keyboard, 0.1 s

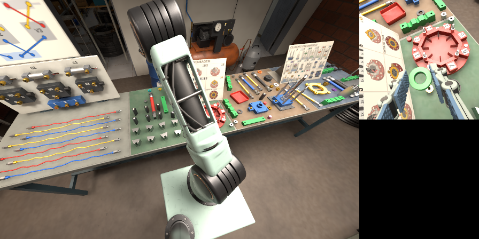R 44 471 586, 66 75 4, 7 0 -100, 39. Base. Camera 702, 0 82 58, 100 0 0

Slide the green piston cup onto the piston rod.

> d12 r3 s4 e3 x9
